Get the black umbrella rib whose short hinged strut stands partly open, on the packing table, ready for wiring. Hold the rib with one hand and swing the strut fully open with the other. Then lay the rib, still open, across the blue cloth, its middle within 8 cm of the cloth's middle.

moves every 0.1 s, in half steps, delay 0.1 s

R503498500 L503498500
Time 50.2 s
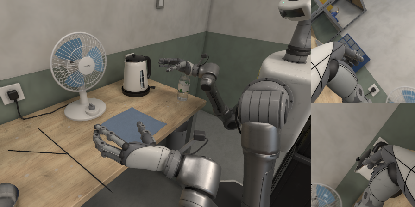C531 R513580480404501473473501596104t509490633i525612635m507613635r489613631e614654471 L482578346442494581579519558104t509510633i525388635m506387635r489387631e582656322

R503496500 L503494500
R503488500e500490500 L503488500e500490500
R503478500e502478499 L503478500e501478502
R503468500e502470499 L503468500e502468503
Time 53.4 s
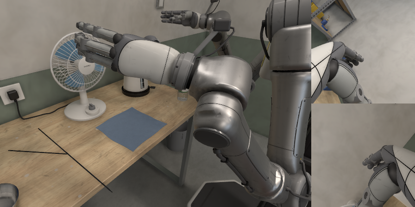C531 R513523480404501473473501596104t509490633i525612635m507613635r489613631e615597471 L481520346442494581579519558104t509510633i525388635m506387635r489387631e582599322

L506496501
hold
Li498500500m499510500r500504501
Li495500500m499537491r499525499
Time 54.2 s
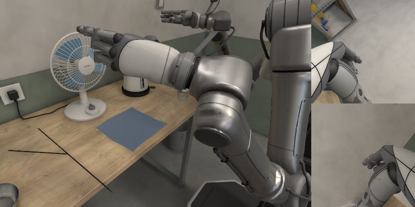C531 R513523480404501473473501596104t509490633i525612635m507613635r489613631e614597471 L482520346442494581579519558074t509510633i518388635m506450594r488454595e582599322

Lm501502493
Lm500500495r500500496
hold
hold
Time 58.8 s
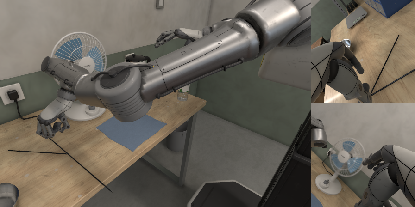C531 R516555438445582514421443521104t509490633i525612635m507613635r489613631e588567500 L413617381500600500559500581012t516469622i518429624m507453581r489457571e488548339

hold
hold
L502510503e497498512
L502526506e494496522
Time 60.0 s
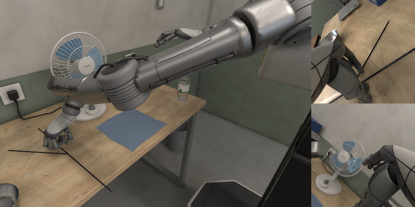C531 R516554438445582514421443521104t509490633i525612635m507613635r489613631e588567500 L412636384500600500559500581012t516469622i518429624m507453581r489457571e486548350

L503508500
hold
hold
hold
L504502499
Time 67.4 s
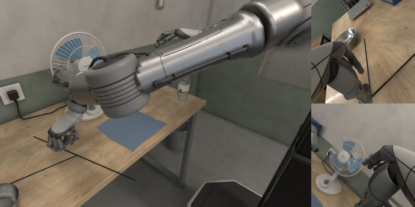C531 R516554438445582514421443521104t509490633i525612635m507613635r489613631e588568500 L423626374500600500559500581016t516472625i517426627m507454583r489457573e487540331

Lt494533507i506467505m497450546r498452556
Lt496526501i506479500m501441530r499433543
Lt498514498i505491499m502466510r501444517
Lm502481501r501477500
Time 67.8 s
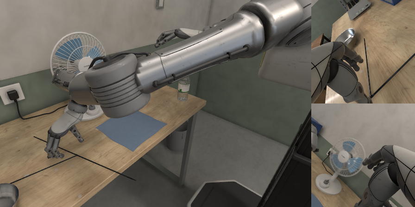C531 R516554438445582514421443521104t509490633i525612635m507613635r489613631e588568500 L423626374500600500559500581097t509507634i523389635m505398636r488404633e487540331

Lr501490498
L504498499t500499500i500501500m500502499r500500499
L515498497t501496501i500503500m500509500r500504500
L530498490500498500500t501493501i500506500m500512500r500510500
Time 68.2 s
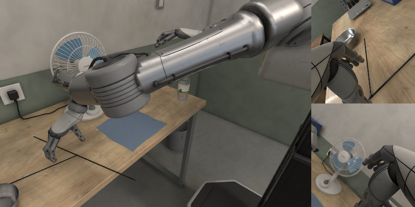C531 R516554438445582514421443521104t509490633i525612635m507613635r489613631e588568500 L423626374500600500559500581100t509509633i525392636m506392635r489391631e487540331

L547496483500494500500t501491500i500506499m500511500r500510500
L564496479500492500500t502490500m500510500r500511500
L574498476500492500500t502491500i500505499m500510500r500510500
L577498474500490500500t502491500i500507500m500511500r500511500
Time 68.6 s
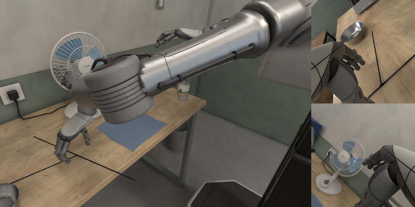C531 R516554438445582514421443521104t509490633i525612635m507613635r489613631e588568500 L434626370499600500556501583078t511497634i525400636m506406635r489404631e489539325

L580500474502490499500t502490500i500510500m500511500r500511500
L580500474500490497500t502490500i500511500m500511500r500511500
L582498473499490498500t502490500i500510500m500511500r500511500e519504469
L580498474499490498500t502490500i500510500m500511500r500510500
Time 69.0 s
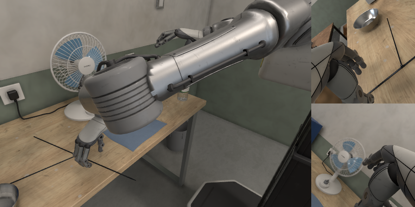C531 R516554438445582514421443521104t509490633i525612635m507613635r489613631e588568500 L451626364499600500549500587053t513485634i525412636m506420635r489418631e492537316

L579500472499490498500t502490500i500510500m500505500r500511500
L579500472499490498500t502490500i500511500m500505500r500505500
L580500474500490497500t502490500i500511500m500504500r500504500
L576504475502492499500t500497499i500503499m500503499
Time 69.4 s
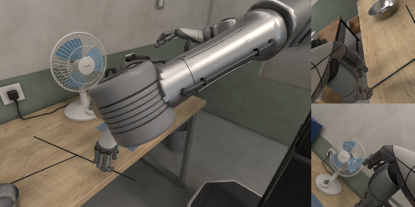C531 R516555438445582514421443521104t509490633i525612635m507613635r489613631e588567500 L468626358499600500543500590030t515473634i525425636m506429636r489429631e496536309

L556516482500494500500t501487496i499509497m500506498
L537528490499496498500t500500501i500503500m501500500
L519532496t500500501
L506530498t499499500i500499500m500500501
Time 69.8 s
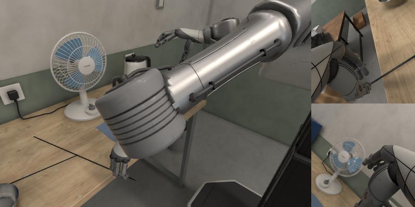C531 R516554438445582514421443521104t509490633i525612635m507613635r489613631e588567500 L479631355500600500540500592017t516466633i524432635m507433635r489431631e499538305

L503526500t500500501i500499500m500499500
L503522500
L504512499t500502501m500499500
hold
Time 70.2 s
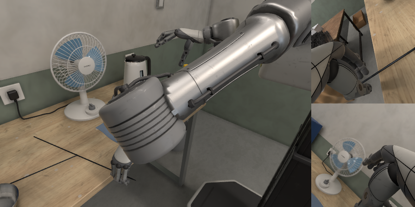C531 R516555438445582514421443521104t509490633i525612635m507613635r489613631e588567500 L479637355500600500539500592020t516467635i524431635m507431635r489431631e500542307

L503498500
hold
hold
hold
L501498502
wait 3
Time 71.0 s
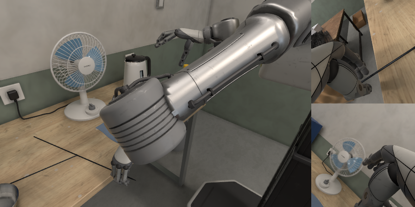C531 R516554438445582514421443521104t509490633i525612635m507613635r489613631e588567500 L479637355500600500539500592020t516467634i525431635m507431635r489431631e500542307

Lt501496500i500503500m500503500r500503500
Lt501494500i500504500m500505500r500505500
Li500504500m500505500r500505500
Lt501495500i500505500m500505500r500505500
Lt501495500i500505500m500505500r500505500
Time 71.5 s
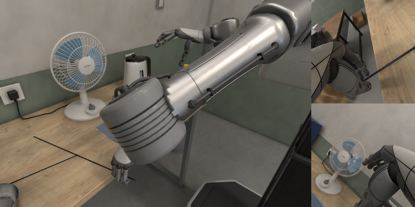C531 R516554438445582514421443521104t509490633i525612635m507613635r489613631e588567500 L479637355500600500539500592010t516462634i525435635m507436635r489436631e500542307

Li500505500m500505500r500505500
Lt501495500i500505500m500505500r500505500
Lt500497500i500505500m500501500r500505500
Lt500499500m500501500
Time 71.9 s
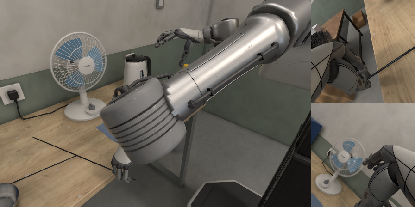C531 R516554438445582514421443521104t509490633i525612635m507613635r489613631e588567500 L479637355500600500539500592001t517458635i525441636m507441636r489442632e500542307

Lt502486495i499506497m500504498r500504500
Lt503472488i497513494m499508496r500504498
Lt505464481i496518491m499510495r500506497
Lt504466482i497519491
